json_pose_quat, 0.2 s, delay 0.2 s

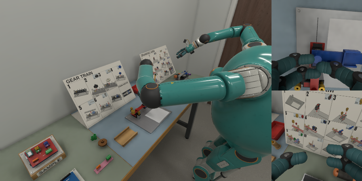R 528 -266 235, 72 27 -63, 36 -93 1, 30, tips 0 -24 129, 12 23 131, -12 23 131. L 470 240 83, -1 0 -100, -100 -1 1, 0, tips 0 8 129, 12 -11 131, -12 0 127. Base. Camera 38 826 589, 57 -65 -51, -76 -65 -2
{"right": {"position": [0.528, -0.266, 0.235], "rotation": [0.073, -0.888, -0.169, -0.422], "gripper": 0.030, "thumb": [0.000, -0.024, 0.129], "index": [0.012, 0.023, 0.131], "middle": [-0.012, 0.023, 0.131]}, "left": {"position": [0.470, 0.240, 0.083], "rotation": [0.003, 0.712, -0.702, -0.004], "gripper": 0.000, "thumb": [0.000, 0.008, 0.129], "index": [0.012, -0.011, 0.131], "middle": [-0.012, 0.000, 0.127]}, "base": [0.000, 0.000, 0.000]}

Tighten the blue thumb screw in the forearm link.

{"right": {"position": [0.527, -0.267, 0.236], "thumb": [0.000, -0.025, 0.130], "middle": [-0.012, 0.023, 0.130]}, "left": {"position": [0.470, 0.238, 0.083], "rotation": [0.004, 0.639, -0.769, -0.003], "thumb": [0.000, -0.004, 0.120], "index": [0.012, 0.004, 0.123], "middle": [-0.012, 0.005, 0.124]}}
